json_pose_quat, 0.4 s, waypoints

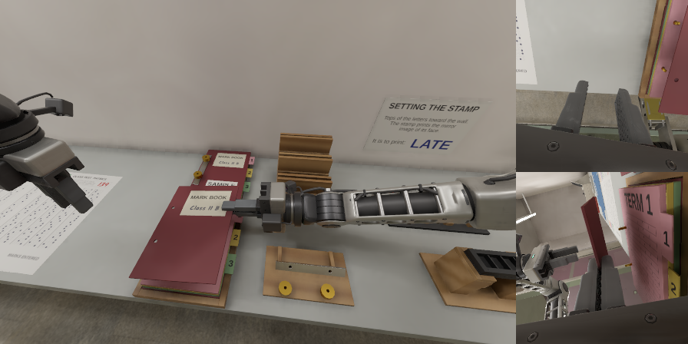R 378 87 92, 3 99 -10, 0 -10 -99, 2. L 315 337 166, 0 0 -100, -21 -98 0, 32. Base. Head 4 42. Camera 124 6 429, 74 5 -67, 7 -100 0
{"right": {"position": [0.378, 0.087, 0.092], "rotation": [0.670, -0.742, 0.012, -0.011], "gripper": 0.002}, "left": {"position": [0.315, 0.337, 0.166], "rotation": [0.002, 0.994, -0.105, 0.000], "gripper": 0.032}, "base": [0.000, 0.000, 0.000], "head": [0.070, 0.732]}

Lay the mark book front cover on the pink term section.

{"right": {"position": [0.381, 0.090, 0.069], "rotation": [0.670, -0.742, 0.012, -0.013], "gripper": 0.001}, "left": {"position": [0.316, 0.337, 0.166]}, "head": [0.069, 0.731]}
